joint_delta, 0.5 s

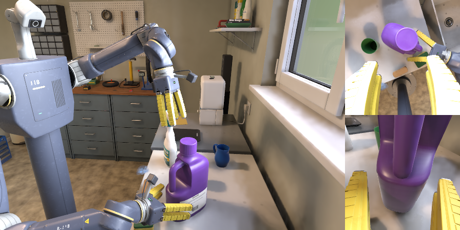R joints 34 26 -31 85 -109 59 -68, 701 -86 74, 40 85 -35, 90 -43 0, 110. L joints 116 12 -108 83 -99 83 -136, 673 -17 341, 26 -10 -96, -1 -100 10, 82. Camera 899 -653 620, -32 88 -36, 94 35 0

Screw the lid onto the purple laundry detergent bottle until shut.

R463585549578542538499500 L537572516670427442648499
